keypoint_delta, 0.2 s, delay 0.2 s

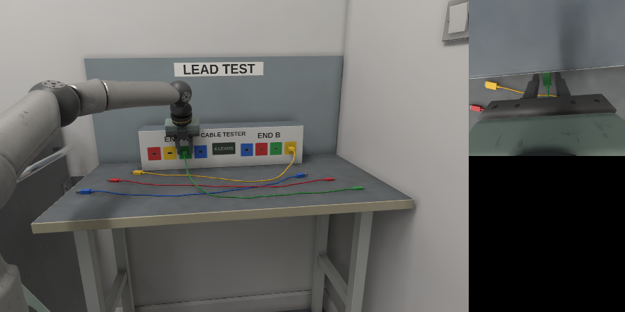R -180 257 1018, -4 92 39, 99 0 10, 31. Camera 334, 0 27 96, 100 2 0

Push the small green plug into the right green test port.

R509474477502497507503497504
